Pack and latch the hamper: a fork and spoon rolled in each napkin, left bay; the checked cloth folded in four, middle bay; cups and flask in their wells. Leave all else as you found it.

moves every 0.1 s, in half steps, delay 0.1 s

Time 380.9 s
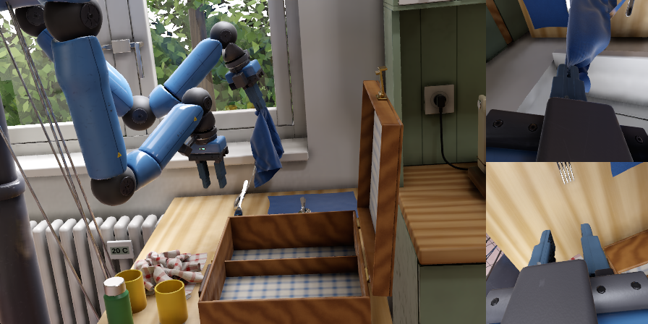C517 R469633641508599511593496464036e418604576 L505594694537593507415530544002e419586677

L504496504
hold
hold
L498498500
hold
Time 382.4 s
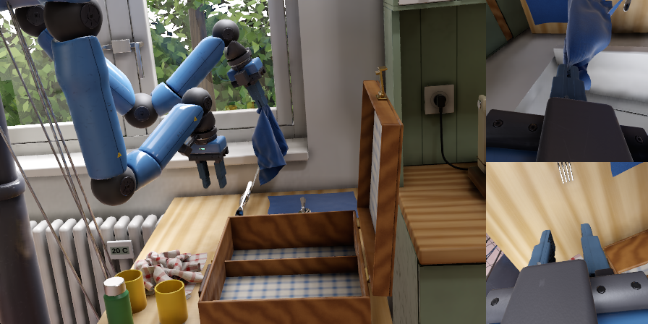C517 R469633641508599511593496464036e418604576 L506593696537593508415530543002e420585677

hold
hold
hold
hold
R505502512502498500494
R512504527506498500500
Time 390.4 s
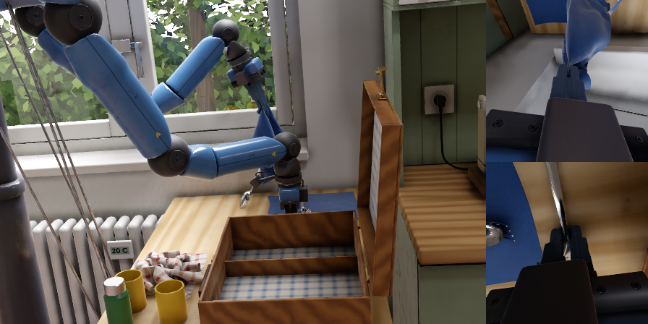C517 R517666630501600500490501401020e449595590 L506593696537593508415530543002e420585677

hold
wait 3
R500490500500498502500
R498470500498496502500
R491456507500490500500
R475450518502480496500
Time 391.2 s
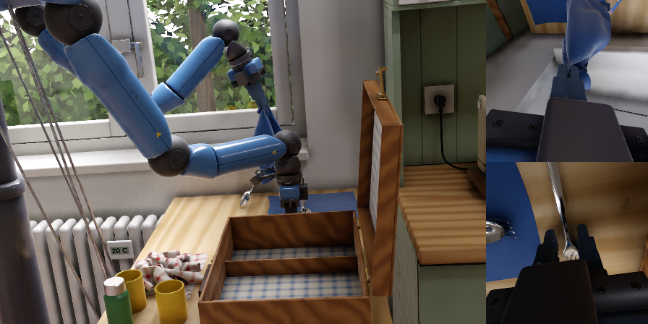C517 R517663630500600500491500400027e449595590 L506593696537593508415530543002e420585677

R462454529505472492500
R455468542509470485500
R454480550510472481500
R454486556512474479500
R455490560512478477500
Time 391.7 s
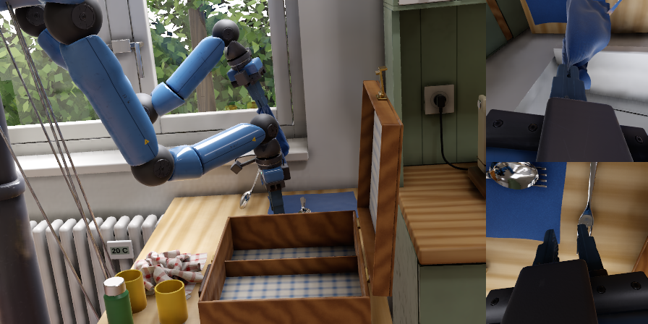C517 R507653639510599507515505401027e438599587 L506593696537593508415530543002e420585677

R457492562512480475500
R459492564514480473500
R461490565514482471500
R463490567511484469500
R468492569511486469500
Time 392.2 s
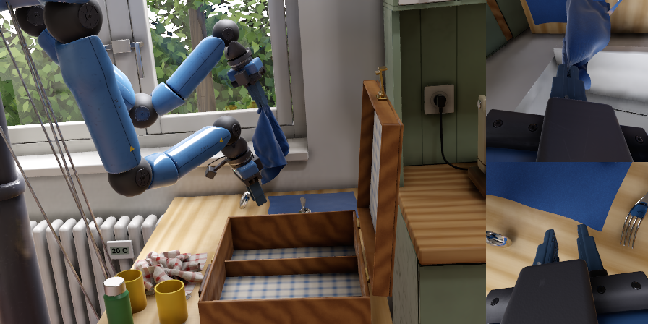C517 R496651657531592522536510407027e426603583 L506593696537593508415530543002e420585677

R470494569511486469500
R474492568509486469500
R477492566509488469500
R479492566511488467500
R481494560510488471500
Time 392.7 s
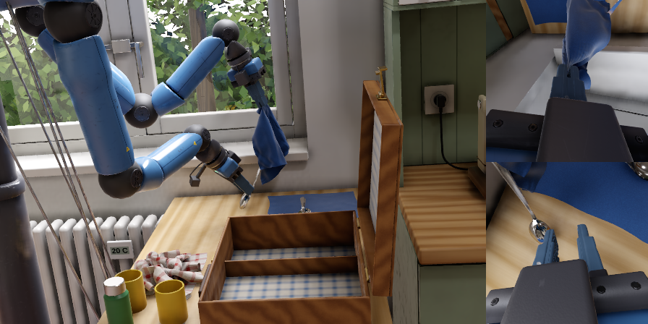C517 R488649675553577535550505414027e421603584 L506593696537593508415530543002e420585677

R488494545506492479500
R494496527505496488500
R497500510
hold
hold
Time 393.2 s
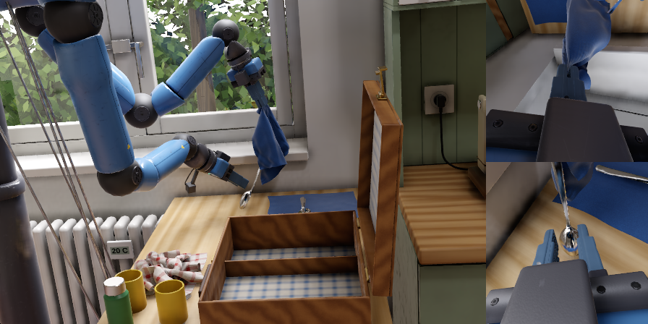C517 R485648686563565543556500417027e420603586 L506593696537593508415530543002e420585677

hold
hold
R504502504
R511508507
R519514510
R525516514500500498500
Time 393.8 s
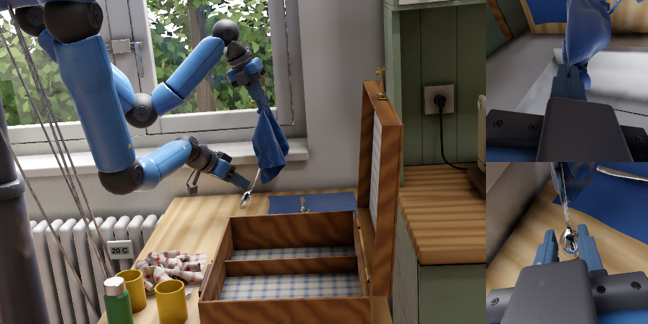C517 R487649687563565543556500417027e421602587 L506593696537593508415530543002e420585677

R525518516
R523516514
R517512511
R511508507
R504504504
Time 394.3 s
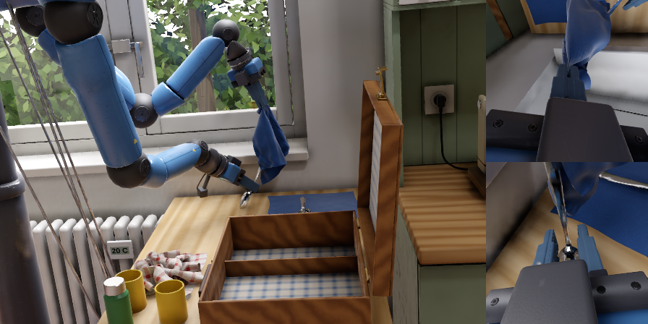C517 R493653691564564543556500417027e424601593 L506593696537593508415530543002e420585677

hold
R500498500
hold
R500500500500500500472
hold
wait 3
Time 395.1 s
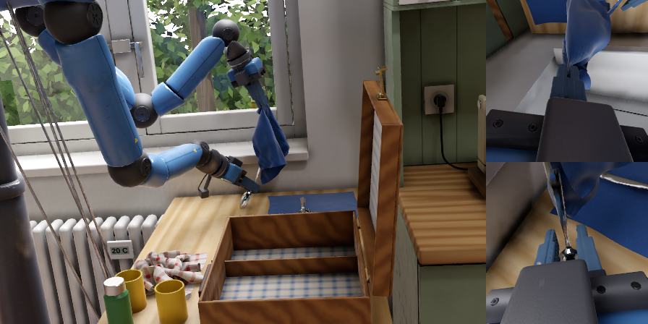C517 R494654691564564543556500417018e425600594 L506593696537593508415530543002e420585677

hold
hold
hold
hold
hold
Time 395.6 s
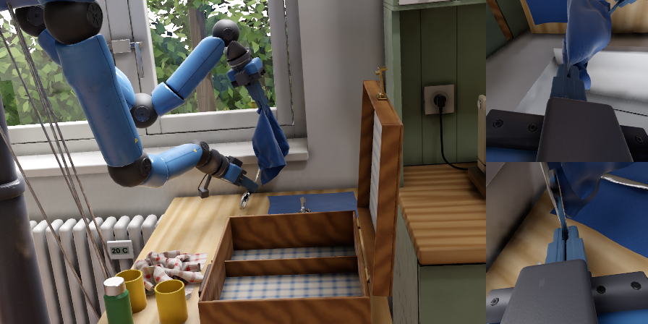C517 R494654691564564543556500417006e425600594 L506593696537593508415530543002e420585677

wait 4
L504496500
L506494501
L508492503
L508492503
L508490501
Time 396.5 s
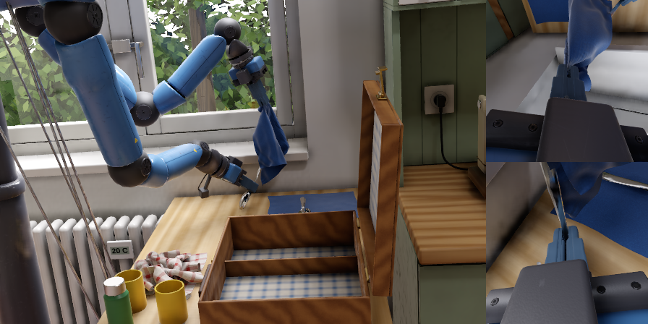C517 R494654691564564543556500417006e425600594 L507592696537593508415530543002e422584678

L508490501
L508492501
L506492503
L508490503
L508490503
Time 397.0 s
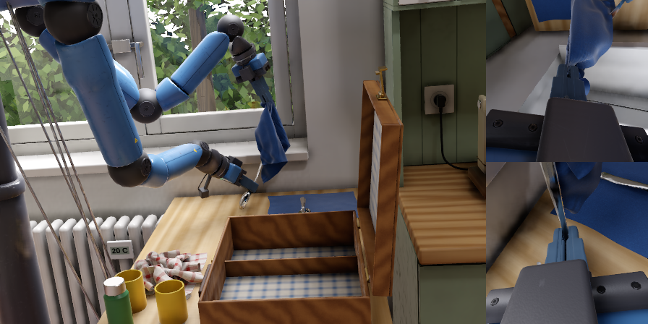C517 R494654691564564543556500417006e425600594 L509590697537593508415530543002e424582678

L508490501
L508492501
L508492501
L508490503
L508488503
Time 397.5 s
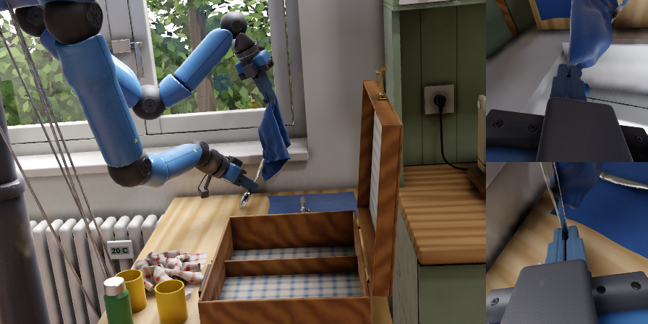C517 R494654691564564543556500417006e425600594 L512588697537593508415530543002e426580679

L508490501
L508490501
L508490501
L508488503
L506492501
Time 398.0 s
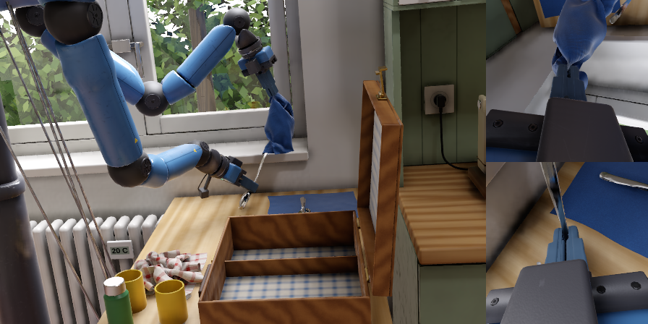C517 R494654691564564543556500417006e425600594 L514586698537593508415530543002e428578679

L506494501
L506494501
L508492503
L508492503
L506492501
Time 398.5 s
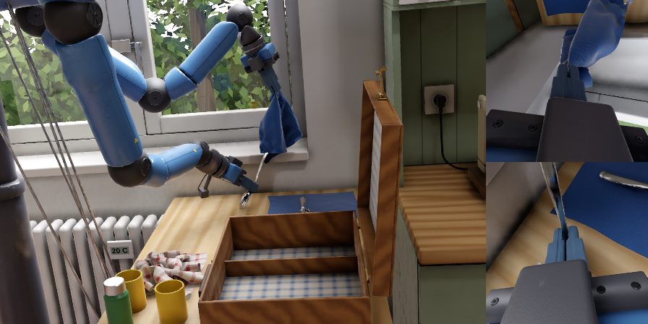C517 R494654691564564543556500417006e425600594 L517584699537593508415530543002e430575680

L506494501
L504496502
hold
L500498500
hold
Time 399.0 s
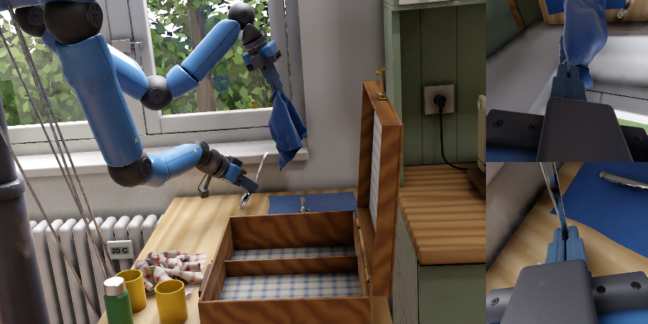C517 R494654691564564543556500417006e425600594 L518583699537593508415530543002e432574680

hold
hold
hold
hold
hold
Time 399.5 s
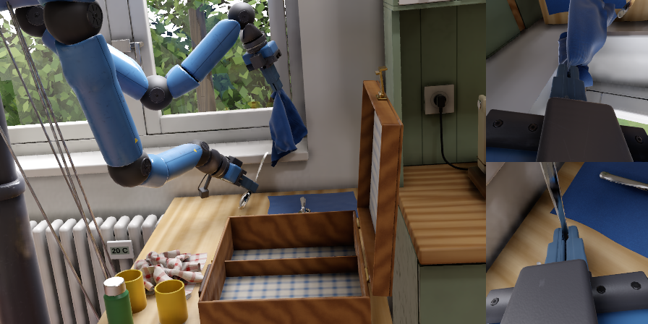C517 R494654691564564543556500417006e425600594 L518583699537593508415530543002e432574680

hold
hold
hold
hold
hold
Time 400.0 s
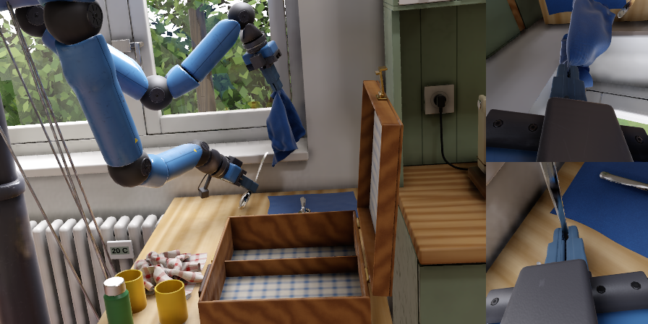C517 R494654691564564543556500417006e425600594 L518583699537593508415530543002e432574680

hold
hold
hold
hold
hold
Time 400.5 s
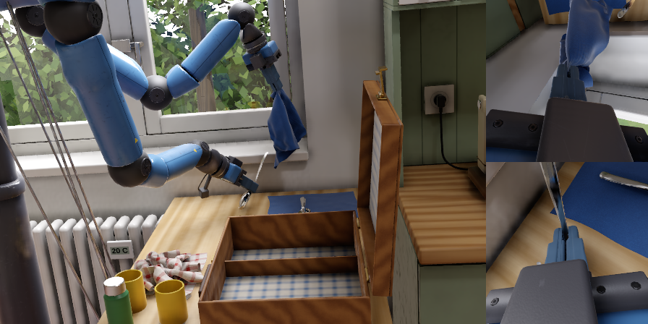C517 R494654691564564543556500417006e425600594 L518583699537593508415530543002e432574680

hold
hold
hold
hold
hold
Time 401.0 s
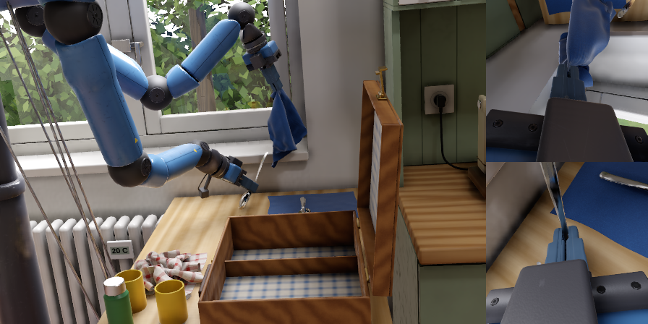C517 R494654691564564543556500417006e425600594 L518583699537593508415530543002e432574680

hold
hold
hold
hold
hold
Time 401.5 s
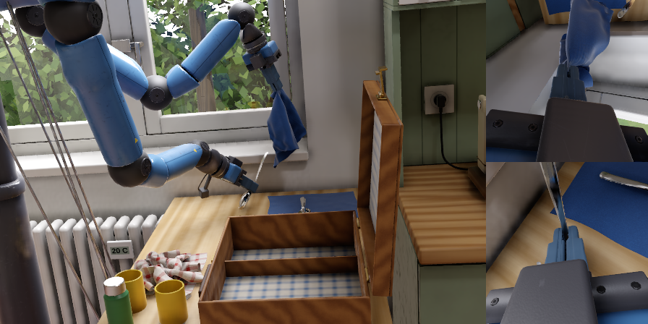C517 R494654691564564543556500417006e425600594 L518583699537593508415530543002e432574680

hold
hold
hold
hold
hold
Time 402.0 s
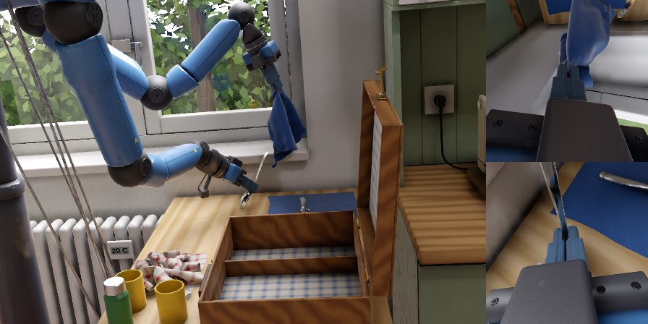C517 R494654691564564543556500417006e425600594 L518583699537593508415530543002e432574680

hold
hold
hold
hold
hold
hold
